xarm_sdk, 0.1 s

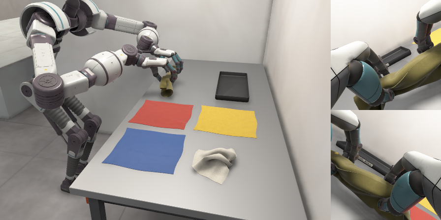R 719 -105 937, 44 15 -89, 88 15 46, 26, tips 21 34 154, 30 82 155, 6 80 155. L 724 34 938, 45 -18 -87, -88 8 -47, 28, tips 21 -32 154, 30 -80 155, 6 -80 155. Base. Camera 1040 -1446 1435, -22 87 -44, 97 24 0
right.set_servo_cartesian([719.5, -105.3, 937.0, 152.6, -3.6, 101.8])
right.set_gripper_position(187)
right.move_thumb(21.5, 34.1, 153.6)
right.move_index(30.2, 81.9, 155.2)
right.move_middle(5.7, 79.7, 154.6)
left.set_servo_cartesian([724.3, 34.4, 937.7, -151.6, -6.7, -99.0])
left.set_gripper_position(202)
left.move_thumb(20.9, -31.6, 154.2)
left.move_index(30.2, -80.5, 154.8)
left.move_middle(5.5, -80.1, 154.7)
base.move(0.0, 0.0, 0.0)

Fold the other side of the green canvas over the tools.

right.set_servo_cartesian([719.0, -105.4, 942.2, 145.3, -1.9, 102.2])
right.set_gripper_position(80)
right.move_thumb(21.4, 38.0, 152.5)
right.move_index(29.2, 79.4, 154.2)
right.move_middle(6.0, 79.0, 154.4)
left.set_servo_cartesian([723.1, 35.2, 942.3, -144.3, -5.9, -99.8])
left.set_gripper_position(92)
left.move_thumb(20.9, -36.1, 153.2)
left.move_index(30.2, -79.5, 154.6)
left.move_middle(5.3, -79.9, 155.0)
